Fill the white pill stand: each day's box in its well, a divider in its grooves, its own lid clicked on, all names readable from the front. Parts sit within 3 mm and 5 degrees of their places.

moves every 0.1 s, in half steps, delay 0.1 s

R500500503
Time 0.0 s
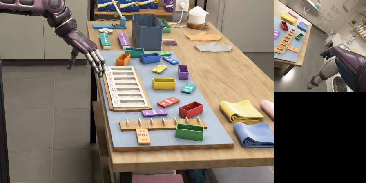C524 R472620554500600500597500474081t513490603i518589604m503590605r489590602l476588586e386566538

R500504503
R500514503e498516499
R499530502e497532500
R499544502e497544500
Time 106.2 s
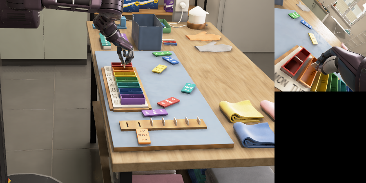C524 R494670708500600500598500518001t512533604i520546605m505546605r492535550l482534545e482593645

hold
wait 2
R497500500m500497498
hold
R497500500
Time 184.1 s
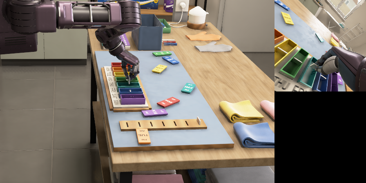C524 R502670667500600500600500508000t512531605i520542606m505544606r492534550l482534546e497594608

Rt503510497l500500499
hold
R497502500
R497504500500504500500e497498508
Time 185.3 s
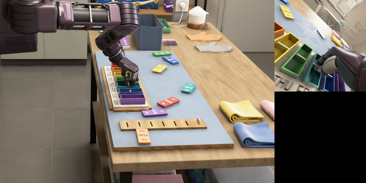C524 R501678667500600500600500506000t513531605i520542606m505544606r492534550l482534545e496596611

R497510500
hold
hold
R497500500500502500500
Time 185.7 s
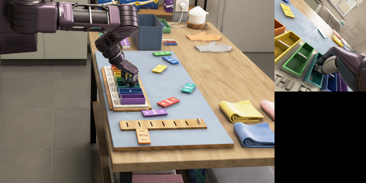C524 R501679667500600500600500506000t513531605i520542606m505544606r492534550l482534545e496598611

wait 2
Rt502508498m500497499
Rt501503500i500499500m500499500
Rt500499500i500501500m500501500
Rt500497500i500503501m500503500
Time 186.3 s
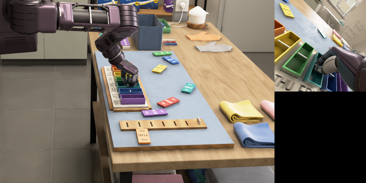C524 R501679667500600500600500505001t512530605i520543606m505545606r492534550l482534545e495598612

Rt500495499i499505500m500505499
Rt500495499i499511500m500507499r500500502l500500501
Rt500499500i500508500m500504500r500500503l500500502
Rt500501500l500500503
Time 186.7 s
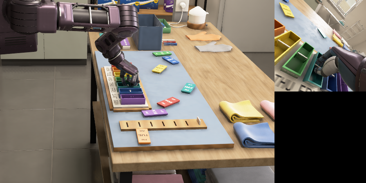C524 R501680667500600500600500505013t512525605i519551607m505551605r492534551l482534546e495598612

R500496500t500502500i501500499r500500503
R500486500t500502500
R497472500i500498499l500500501
R497460500r500500501e503468500
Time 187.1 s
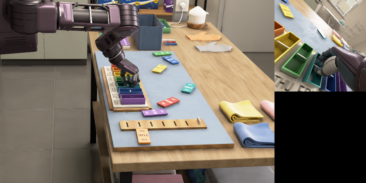C524 R501678667500600500600500505011t512527605i520551606m505551606r492534554l482534548e496598611

R498456499t500499500i500501500m500501500e503456500
R510468490l500500501e506464489
R525484476500498500500t500498500l501499501e512476471
R546496455500496500500m500501500
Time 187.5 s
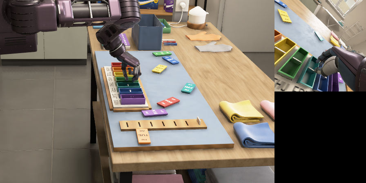C524 R504671665500600500600500505013t512527605i520552606m505552606r492534555l482534549e497590608

R565500436
R577500428500496500500
R580498427e518488423
R578498426500496500500e513496415
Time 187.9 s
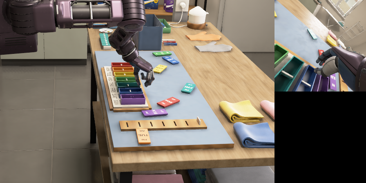C524 R516671653499600500600501508014t512526605i520552606m505553606r492534555l483533550e501589597

R577498428500496500500e511518406
R578500426498496499500e507524408
R581498425500496497500
R577500428501496498500
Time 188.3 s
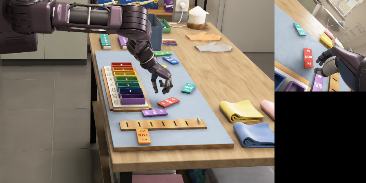C524 R533671637499600500599501511014t512526605i520552606m505553606r492534555l483533550e503590579

R577498428500496500500
R577498428500496500500
R580500427498496499500e490514453
R577508428500496497500e492516464
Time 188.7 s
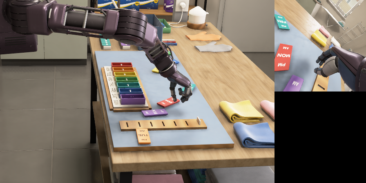C524 R551671620499600500599501514014t512526605i520552606m505553606r492534555l483533550e501592565

R573514432501496498500e494524475
R557518448e497530488
R538518463e498530493
R519512482
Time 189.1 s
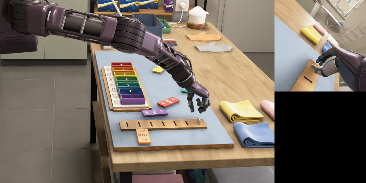C524 R563674609499600500599501516014t512526605i520552606m505553606r492534555l483533550e500596562

hold
hold
hold
hold
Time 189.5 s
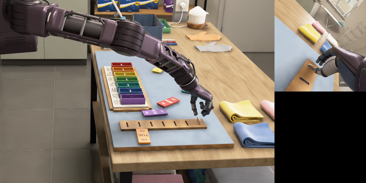C524 R565675608500600500599500516014t512526605i520552606m505553606r492534555l483533550e500598562

R498508503498498499500
R500518507
R500522507
R499520504
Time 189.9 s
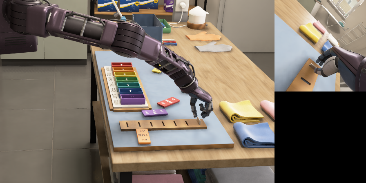C524 R565678608500600500599500517014t512526605i520552606m505553606r492534555l483533550e500599563

R496518502
R497516500
hold
R497504500
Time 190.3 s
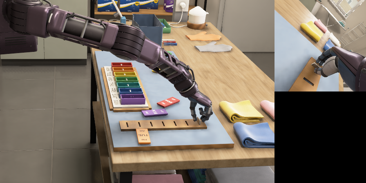C524 R565682609500600500599500517014t512526605i520552606m505553606r492534555l483533550e500602565

hold
Rt500507500i500494500m500494500
hold
Rt500507500i500493500m500494500
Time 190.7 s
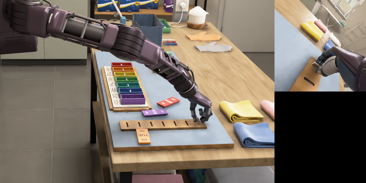C524 R565682609500600500599500517009t512529605i520550606m505550606r492534555l483533550e500602565

Rt500506499i500493499m500494499
Rt501503499i499498499m500498499
Rt501507497i499497498m500498498r500500499l500500499
Rt501508497r500500497l500500498
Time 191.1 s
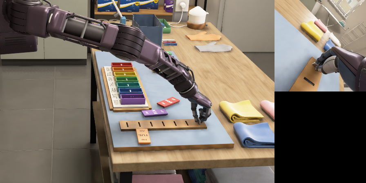C524 R565682609500600500599500517002t512532605i520545606m506546606r492534555l483533550e500602565

Rt501508498i499496499m499497499
Rl500500498
Rr500500498l500500498
hold
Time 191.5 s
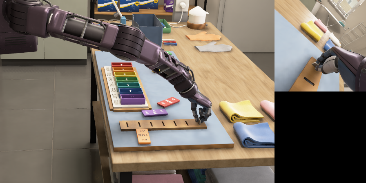C524 R565682609500600500599500517000t512533605i520546606m505546606r492534552l482533547e500602565

R497496500
R497484500m500496498r499501498l500501499
R497470500
R495454504
R487446508e499464482
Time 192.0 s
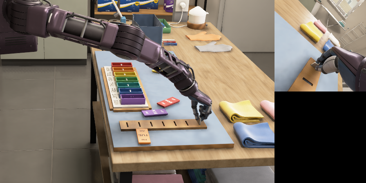C524 R565679609500600500599500517000t512533605i520546606m505546605r491535550l482534545e500601563

R464448518e497458478
R438456529
R419472542
R409490545
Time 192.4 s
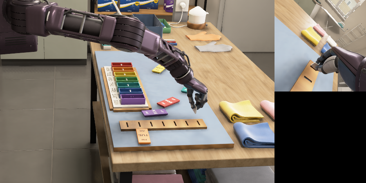C524 R559669612501600500599499517000t512533605i520546606m505546605r491535549l482534545e500593559

R405498547
R404500548
R404500548e506500522
R404500548
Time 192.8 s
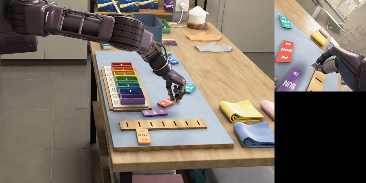C524 R538668622501600500599499517000t512533605i520546606m505546605r491535549l482534545e500593560

R404500548
R404500548
R405500547e508508546
R408502546e509492564
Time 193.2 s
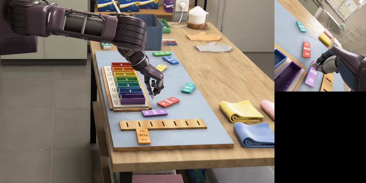C524 R519668632501600500599499517000t512533605i520546606m505546605r491535549l482534545e501595568

R430506537e508482563
R451510526e504484551
R474506511t500507497m500497499e501488528
hold
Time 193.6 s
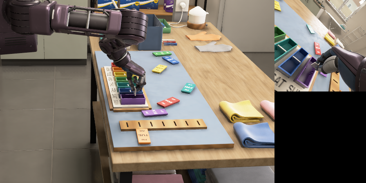C524 R506670639500600500599500517000t512533605i520546606m505546605r491535549l482534545e502593579

hold
hold
hold
hold
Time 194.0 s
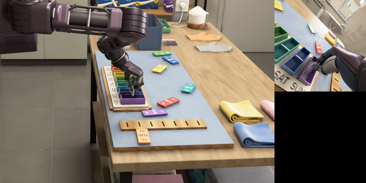C524 R505670639500600500599500517000t512533604i520545606m505546606r491535549l482534545e502592579

R501504506502508501500e500494513
R504508508500514500500e501488526
R502510507e500490523
R500510503500504500500
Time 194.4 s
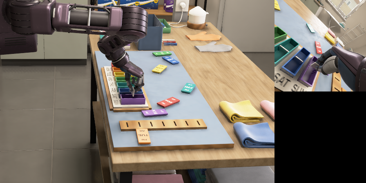C524 R506671639500600500599500512000t512533604i520545606m505546606r491535549l482534545e503591582

R497514500
R497516500
R497520500
R499524502
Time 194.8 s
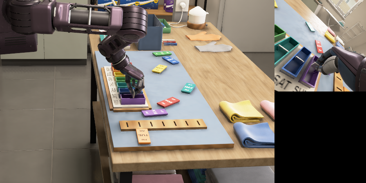C524 R506673640500600500599500510000t512533604i520545606m505546606r491535549l482534545e502592583

R499526502
R497524500
R497518500
R499512502
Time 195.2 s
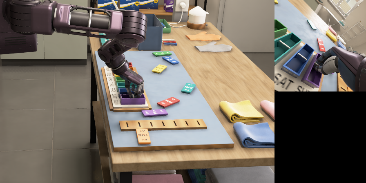C524 R506679639500600500599500511000t511532604i520545606m505546606r491535549l482534545e502597584

R499508502
hold
R499500502
hold
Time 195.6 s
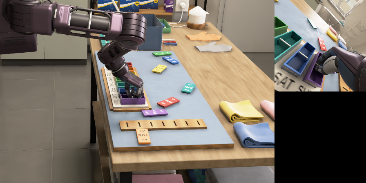C524 R506680639500600500599500511000t511532604i520545605m505546605r491535549l482534545e502598584

hold
Rt501504499i500499499m500499499
Rt500501500i500500501m500499500
Rt500498500i500502500m500502500
Rt500496500i500504500m500504500
Ri500506500m500505500
Rt500497500i500506500
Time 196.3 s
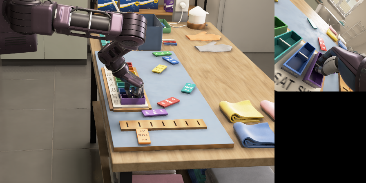C524 R506680639500600500599500511006t511529605i520546606m505548605r491535549l482534545e502598584

Rt501499500i500503499r500500502l500500501
Rt501500500l500500502
R499492502l500500502
R499480502r500500502e502480501
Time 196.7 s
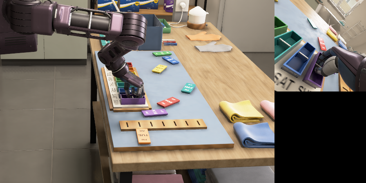C524 R506680640500600500599500511011t512528605i520550605m505551606r491535551l482534547e502598584

R497466500l500500501
R496454502r500500502l500500501
R499458492t500499500i500502500m500501500l500500501
R502474477r500500502
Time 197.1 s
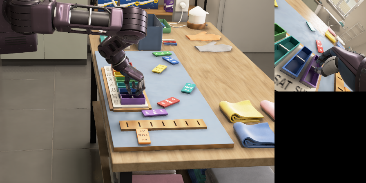C524 R506673640500600501599500511011t512528605i520551605m505551606r491535553l481534548e502593584

R506488452t501495500i500505500m500505500l501500501
R512496427e497484428
R515498406t500493500i500506500m500507500r500499501e491482408
R515500399t500495500l500499501
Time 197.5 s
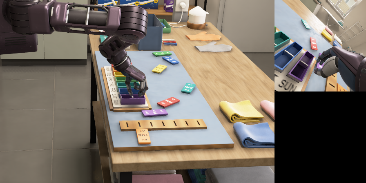C524 R508671628500600501599500511020t513523605i520555605m505556606r491535555l482534549e502590574

R514498398t500493500i500507500m500506500e472502387
R515500399498498499500i500505500e459520372
R515502399t500493500i500507500m500506500
R515504399
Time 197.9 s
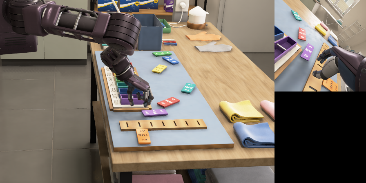C524 R512671607500600500599500511034t513516605i520563605m505562606r491534555l482533550e497590550

R515510399t500493500i500506500m500507500
R515526399e413542395
R515534414t500497500e423544415
R512532431e450520450
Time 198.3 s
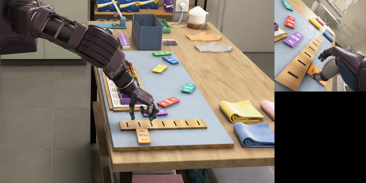C524 R515675584500600500599500511048t512509605i520569605m505570606r491534555l482533550e479597524

R506520465
R502510487
hold
hold
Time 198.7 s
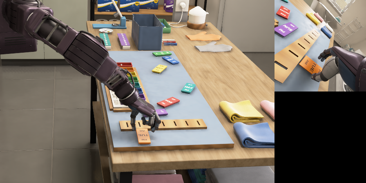C524 R516678579500600500599500512048t512509605i520569605m505570606r491534555l482533550e476597522

hold
hold
hold
R499500504
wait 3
